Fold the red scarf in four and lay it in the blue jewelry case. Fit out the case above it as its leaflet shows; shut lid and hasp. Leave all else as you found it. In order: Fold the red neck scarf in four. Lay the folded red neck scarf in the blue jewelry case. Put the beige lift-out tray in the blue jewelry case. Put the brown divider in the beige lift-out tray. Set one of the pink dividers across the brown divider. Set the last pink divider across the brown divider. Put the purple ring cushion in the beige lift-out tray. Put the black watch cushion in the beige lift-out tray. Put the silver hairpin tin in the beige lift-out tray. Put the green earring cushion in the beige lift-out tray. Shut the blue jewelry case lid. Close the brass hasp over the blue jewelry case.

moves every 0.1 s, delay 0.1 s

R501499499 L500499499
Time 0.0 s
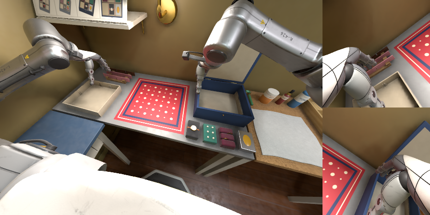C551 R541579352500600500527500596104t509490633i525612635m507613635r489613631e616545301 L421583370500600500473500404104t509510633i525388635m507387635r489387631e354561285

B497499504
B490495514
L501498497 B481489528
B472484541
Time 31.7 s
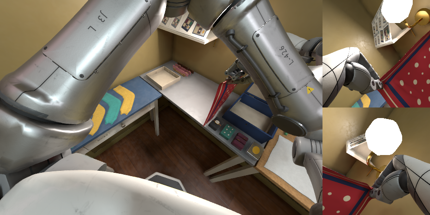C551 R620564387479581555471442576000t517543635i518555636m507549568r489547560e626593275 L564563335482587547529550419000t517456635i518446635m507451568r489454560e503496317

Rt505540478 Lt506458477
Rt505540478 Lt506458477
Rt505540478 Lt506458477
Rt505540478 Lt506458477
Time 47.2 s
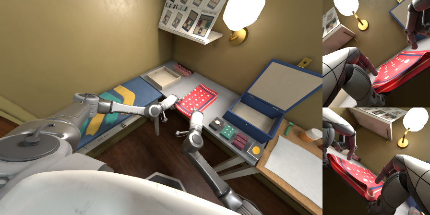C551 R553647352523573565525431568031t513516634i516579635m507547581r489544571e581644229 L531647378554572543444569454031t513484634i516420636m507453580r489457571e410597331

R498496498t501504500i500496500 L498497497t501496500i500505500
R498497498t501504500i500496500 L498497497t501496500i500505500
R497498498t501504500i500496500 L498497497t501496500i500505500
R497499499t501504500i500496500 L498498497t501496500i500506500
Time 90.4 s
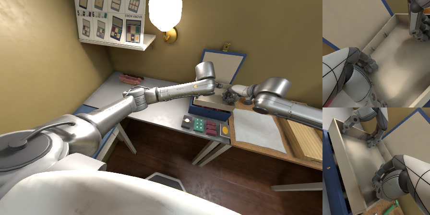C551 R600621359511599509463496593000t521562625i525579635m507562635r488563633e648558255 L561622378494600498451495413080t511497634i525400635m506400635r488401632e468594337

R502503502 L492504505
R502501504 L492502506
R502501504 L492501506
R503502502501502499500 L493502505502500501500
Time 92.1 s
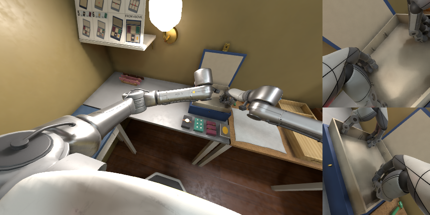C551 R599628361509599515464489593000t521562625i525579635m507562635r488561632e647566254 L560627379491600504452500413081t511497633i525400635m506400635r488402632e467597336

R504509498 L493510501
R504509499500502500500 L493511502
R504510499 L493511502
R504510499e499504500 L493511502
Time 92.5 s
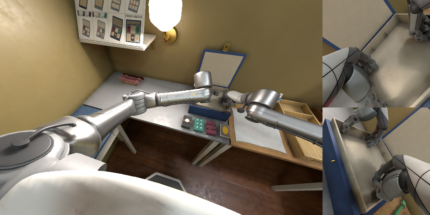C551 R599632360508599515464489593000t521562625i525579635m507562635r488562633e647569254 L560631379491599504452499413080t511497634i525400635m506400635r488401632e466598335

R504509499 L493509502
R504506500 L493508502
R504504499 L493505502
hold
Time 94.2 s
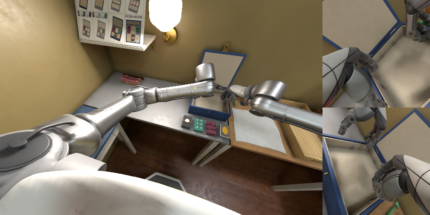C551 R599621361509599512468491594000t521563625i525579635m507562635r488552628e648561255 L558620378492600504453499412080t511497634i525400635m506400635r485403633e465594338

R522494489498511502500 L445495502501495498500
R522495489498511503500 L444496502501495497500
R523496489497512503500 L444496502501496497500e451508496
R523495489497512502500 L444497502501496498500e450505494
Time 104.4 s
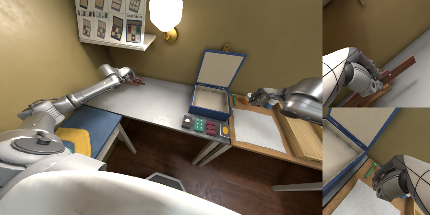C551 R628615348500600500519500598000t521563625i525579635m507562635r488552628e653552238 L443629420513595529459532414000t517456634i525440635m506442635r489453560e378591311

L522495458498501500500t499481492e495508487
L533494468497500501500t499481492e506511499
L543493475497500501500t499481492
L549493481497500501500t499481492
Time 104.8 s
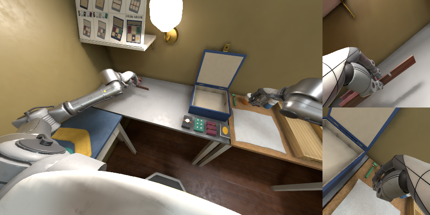C551 R628615348500600500519500598000t521563625i525579635m507562635r488552628e654552239 L454627405512596527459530414000t517456634i525441635m506442635r489453560e375595305

L550492482497500501500t499481492i498510496
L550492483497500501500t499481493
L550491483497500501500t499481493
L550492483497499501500t499481492
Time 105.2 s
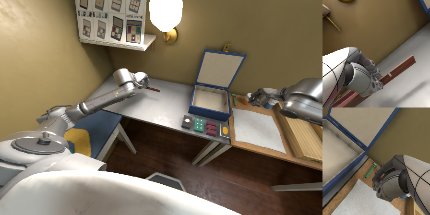C551 R628615348500600500519500598000t521563625i525579635m507562635r488552628e653552239 L474624398511597523459526412000t517456634i525441635m506442635r489453560e386601312

L551492482497499501500t498481492e539508524
L550492483497500501500t498481492
L549491483497500501500t498481492
L549492483t498481492
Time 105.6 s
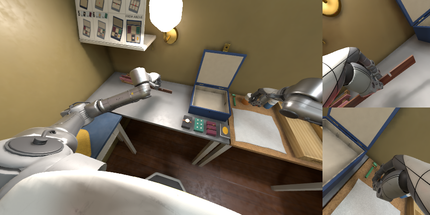C551 R628615348500600500519500598000t521563625i525579635m507562635r488552628e653552239 L495621391509598519460521411000t517456634i525441635m506442635r489453560e401605321

L550492484498499501500t498481492
L550494485497500501500t498481493
L551495487497500501500t498481493e549499517
L551497490t498481493e549497514
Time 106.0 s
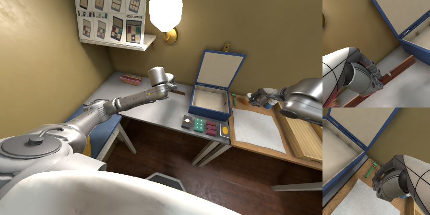C551 R628615348500600500519500598000t521563625i525579635m507562635r488552628e653552239 L515619385507598516460517410000t517456634i525441635m506442635r489453560e420607328

L551498493499499501500t497481492e551496511
L551499493498499501500t497481492e551495508
L552499493t497481492e551494506
L552499494499500500500t497481492e550492504
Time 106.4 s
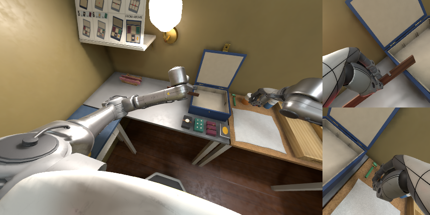C551 R628615347500600500519500598000t521563625i525579635m507562635r488552628e653552239 L537619382505599513461514409000t517456634i525441635m506442635r489453560e441606333

L551499494499500500500t497481492
L551499494498500500500t497481493
L551500494t497481493
L549500494499500500500t497481493
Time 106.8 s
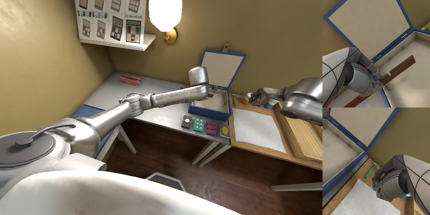C551 R628615347500600500519500598000t521563625i525579635m507562635r488552628e653552239 L559619380504599510461511409000t517456634i525441635m506442634r489453560e462602334

L544502495499499500500t496481492e542485494
L537503497t496481492
L529504499t496481492
L519504500t496482492
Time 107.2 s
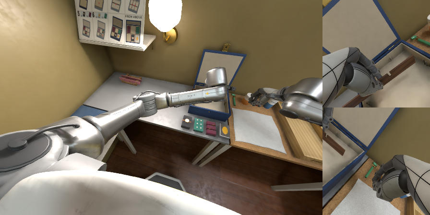C551 R628615347500600500519500598000t521563625i525579635m507562635r488552628e652552239 L577620378503600509462509408000t517456634i525441635m506442635r489453560e479596332

L511503500t496482493m500507497
L504501500t496481493
Lt496481493
Lt496481493
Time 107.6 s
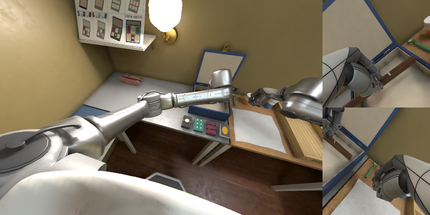C551 R628615347500600500519500598000t521563625i525579635m507562635r488552628e653552239 L582622378503600509462510408000t517457634i525441635m507442635r489453560e485595330

Lt496481492
Lt495481492
Lt495481492
L497499500t495482492
Lt495482492
Lt495482493
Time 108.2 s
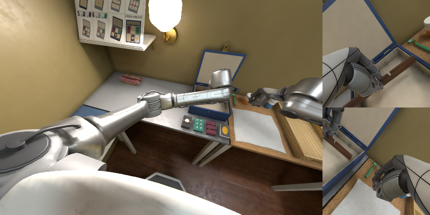C551 R628615347500600500519500598000t521563625i525579635m507562635r488552628e653552239 L581622378504600509462510408000t517457634i525441635m507442635r489453560e485595330

Lt495481493
Lt495481493
Lt495481493
L499501498t495481493
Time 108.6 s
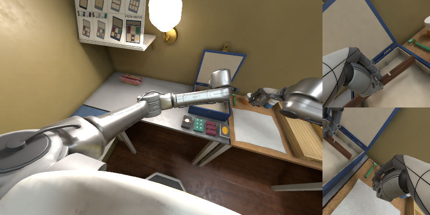C551 R628615347500600500519500598000t521563625i525579635m507562635r488552628e653552239 L581622378504600509462510408000t517457634i525441635m507442635r489453560e485595330

L499505497500500501500t495481493
L500508496t495481493
L501508497t494481492
L501506498t494481492
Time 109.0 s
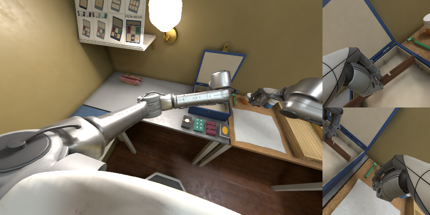C551 R628615347500600500519500598000t521563625i525579635m507562635r488552628e653552239 L581624378503600509462509408000t517457634i525441635m507442635r489453560e485596329

L500503499499500498500t494481492
L499502500499500497500t494481493
L498501500499499497500t494481493
L498501500t494481493
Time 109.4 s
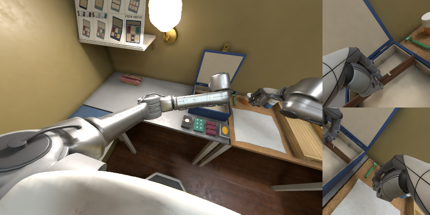C551 R628615348500600500519500598000t521563625i525579635m507562635r488552628e653552239 L582626377505600508462509408000t517457634i525441635m507442635r489453560e485597329

L498500499500500499500t494481492
Lt494481492
Lt494481492
Lt494481492
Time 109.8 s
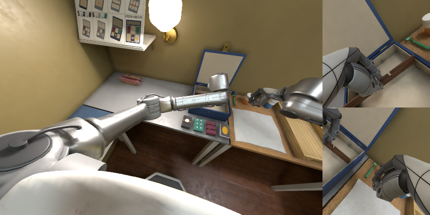C551 R628615348500600500519500598000t521563625i525579635m507562635r488552628e653552239 L582627377506600508462509408000t517457634i525441635m507442635r489453560e484598328

Lt494481493
Lt494481493
L498499500t494481493
Lt494481492
L499500500t494481492
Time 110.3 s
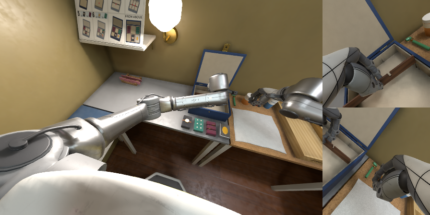C551 R628615348500600500519500598000t521563625i525579635m507562635r488552628e653552239 L582627378506600508462509408000t517457634i525441635m507442635r489453560e484598328

L499500500499500500500t494481492
L499501499t494481493
L499503499t494481493
L499505499t494481493
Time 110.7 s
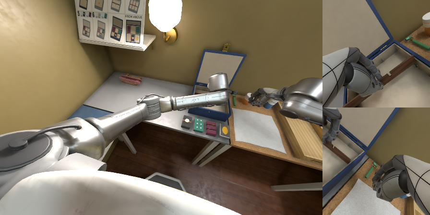C551 R628615347500600500519500598000t521563625i525579635m507562635r488552628e653552239 L582628378506600507462508408000t517457634i525441635m507442635r489453560e484598328

L498504500t494481492
L498502499t494481492
Lt494481492
L499499499t494481492
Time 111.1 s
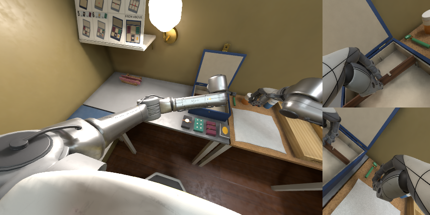C551 R628615347500600500519500598000t521563625i525579635m507562635r488552628e653552239 L582630378506600507462508408000t517457634i525441635m507442635r489453560e484599328

Lt494481493
Lt494481493
L499500499t494481493
L499503499t494481492
L499507499t494481492
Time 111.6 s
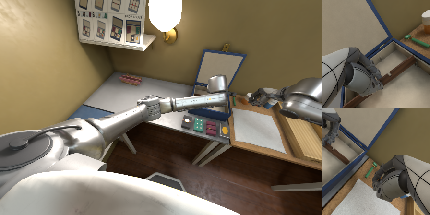C551 R628615347500600500519500598000t521563625i525579635m507562635r488552628e653552239 L582630378506600507462508408000t517457634i525441635m507442635r489453560e484599328

L499509500t494481492
L498509500t494481493
L498508499t494481493e500501500
L498506499t494481493
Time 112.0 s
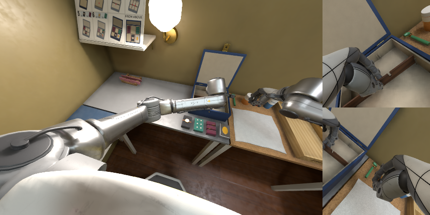C551 R628615348500600500519500598000t521563625i525579635m507562635r488552628e653552239 L582634378506600507462508408000t517457634i525441635m507442635r489453560e484600327

Lt494481492
Lt494481492
Lt494481492
Lt494482493i499509497
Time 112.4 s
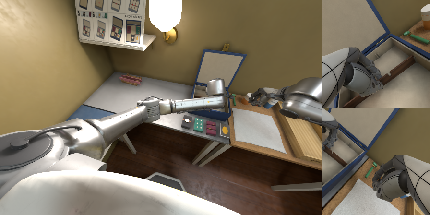C551 R628615348500600500519500598000t521563625i525579635m507562635r488552628e653552239 L582635378506600507462509408000t517457634i525441635m507442635r489453560e484600327

Lt496491497i499505499m500503499
Lt500499500i499500500m500501500
Lt500501500i499499500m500499500
hold
Lt500500499i500499500m500499500
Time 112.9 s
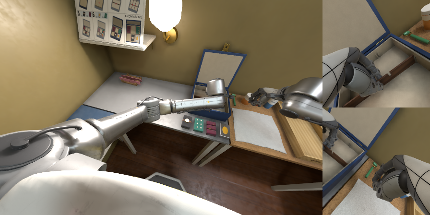C551 R628615348500600500519500598000t521563625i525579635m507562635r488552628e653552239 L582635378506600507462509408002t517459635i524440635m507441635r489453560e483600327

L499499499t500501500i500499500m500499500
Lt499505500i500495500m500494500
Lt499508500i501493500m500493500r500502505
Lt499506500m500494500r500503507
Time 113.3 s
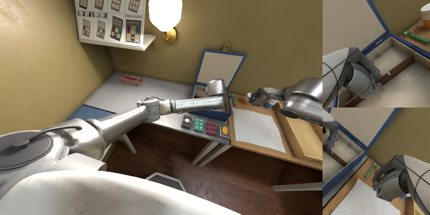C551 R628615348500600500519500598000t521563625i525579635m507562635r488552628e653552239 L582635378506600507462508408008t517461634i524437635m507438635r489453560e483600327

Li501497500r500503507
Li501500500r500501506
Li500501500
hold
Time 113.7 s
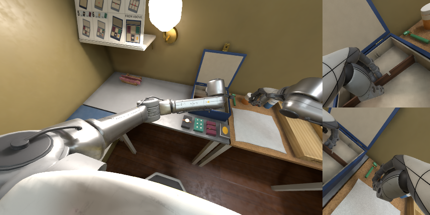C551 R628615348500600500519500598000t521563625i525579635m507562635r488552628e653552239 L582635378506600507462508408017t516466634i526433635m507433635r489457569e483600327

Lr500500501
L499497499
L499493499
L498486500
L495477500
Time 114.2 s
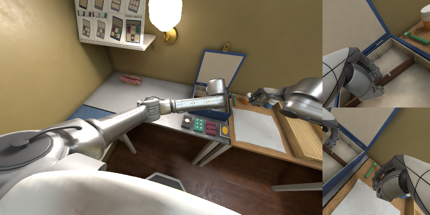C551 R628615347500600500519500598000t521563625i525579635m507562635r488552628e653552239 L582633377506600507462508408017t516466634i525433635m507433635r489457571e484600327

L487474502
L475478505501500500500
L461486509502500499500e467504512
L450494512
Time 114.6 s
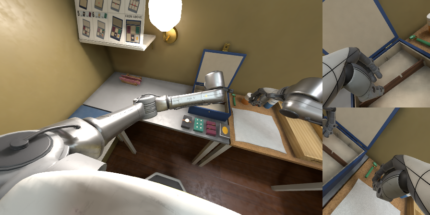C551 R628615348500600500519500598000t521563625i525579635m507562635r488552628e652552239 L575624379506599508462510408017t516466634i525433635m507433635r489457571e479599330

L444499514502501500500
L442501515502501500500
L442502514502501500500e448508504
L441501514502501500500e447505503
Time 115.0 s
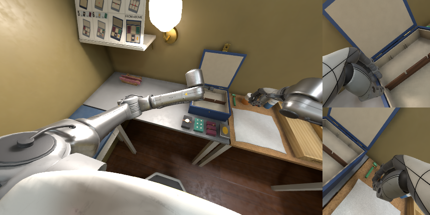C551 R628615347500600500519500598000t521563625i525579635m507562635r488552628e653552239 L553624385508599511462513409017t516466634i525433635m507433635r489457571e460604333

L441501514e448504500
L441501514501501500500e449503497
L442501514502501500500e449501494
L443501514502501499500e450499492
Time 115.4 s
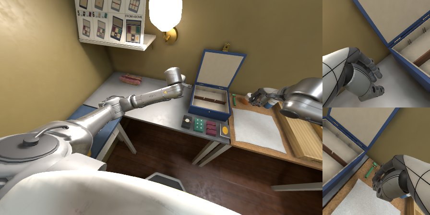C551 R628615347500600500519500598000t521563625i525579635m507562635r488552628e653552238 L529624391508599514460516410017t516466634i525433635m507433635r489457571e437606333

L442501514502501499500e450497490
L441501514502501500500e451495489
L442501514502501500500e453493487
L442501514502500499500e455491485
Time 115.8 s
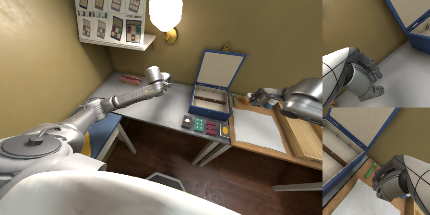C551 R628615347500600500519500598000t521563625i525579635m507562635r488552628e653552238 L506625397509598517459519411017t516466634i525433635m507433635r489457571e416605329

L443500514502500499500
L442501514502501500500
L442501514502501500500
L442501514502501499500
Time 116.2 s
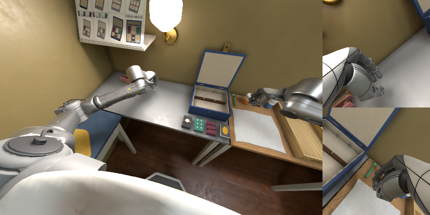C551 R628615347500600500519500598000t521563625i525579635m507562635r488552628e653552238 L482626403510598520458522412017t516466634i525433635m507433635r489457571e397601322

L444501515502501499500
L445501515502501500500
L450502517502500500500e476482489
L458504521502500500500e485485495
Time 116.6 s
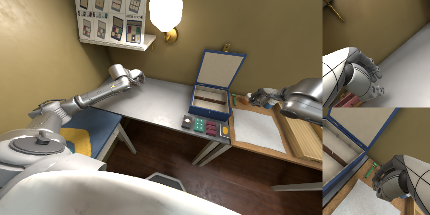C551 R628615348500600500519500598000t521563625i525579635m507562635r488552628e653552239 L460627410511597522457525413017t516466634i525433635m507433635r489457571e383594314

L467506525e495489503
L475508528e504493509
L480509530e509495513
L481509531e512495515
